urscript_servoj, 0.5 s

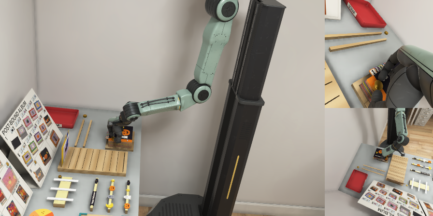R joints -19 -1 82 -39 -79 88, 500 11 50, 0 -3 -100, 45 -89 2, 14, tips 22 32 128, 24 77 130, 8 54 76, -14 52 67. Torso joints 805. Base. Camera 450 1597 1071, -10 -88 -46, -99 5 12
servoj([-0.3273, -0.0089, 1.4358, -0.6783, -1.3777, 1.5437])
rq_move(223)
set_thumb([0.022, 0.032, 0.128])
set_index([0.024, 0.077, 0.130])
set_middle([0.008, 0.054, 0.076])
set_ring([-0.014, 0.052, 0.067])
set_torso([0.805])
set_base([0.000, 0.000, 0.0000])

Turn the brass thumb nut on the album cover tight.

servoj([-0.1769, -0.1593, 1.5865, -0.5013, -0.9316, 0.8711])
rq_move(226)
set_thumb([0.022, 0.033, 0.128])
set_index([0.024, 0.079, 0.130])
set_middle([0.008, 0.052, 0.088])
set_ring([-0.014, 0.049, 0.079])
set_base([0.000, 0.000, 0.0002])
